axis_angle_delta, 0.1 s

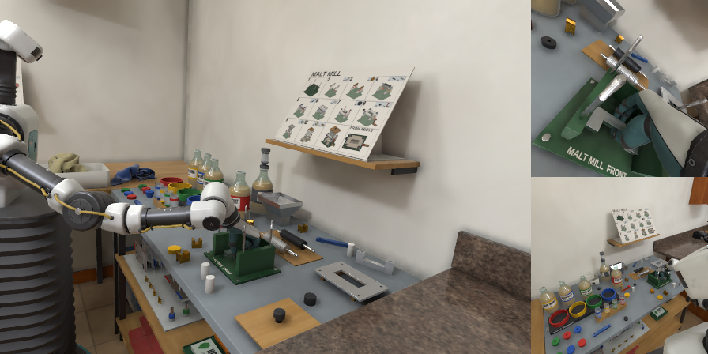R 691 -349 22, 0 0 -100, 97 25 0, 12, tips 15 32 124, 24 60 125, 6 60 125, -10 40 64, -21 39 57. Base. Camera 412 -1214 471, 35 91 -22, 94 -34 8

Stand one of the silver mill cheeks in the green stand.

position: -0.2 0.1 0.6; rotation: -0.32 -0.94 0.09 0.1; gripper: 0.0; thumb: 0.3 2.6 -1.0; index: -0.3 -1.4 -0.5; middle: -0.1 -1.3 -0.6; ring: 0.0 0.0 -0.3; little: 0.1 0.1 -0.2
base: 0.0 0.0 0.0
